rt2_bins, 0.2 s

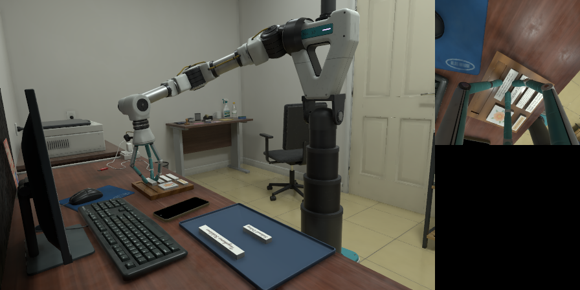R 519 -441 33, -8 3 -100, -99 11 8, 24, tips 0 -20 199, 15 10 199, -15 10 199. Base. Camera 1015 524 355, -65 -74 -18, -74 67 -5

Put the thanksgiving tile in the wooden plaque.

0 128 128 127 126 126 128 241 128 128 128 128 128 128 128 128 128 128 128 128
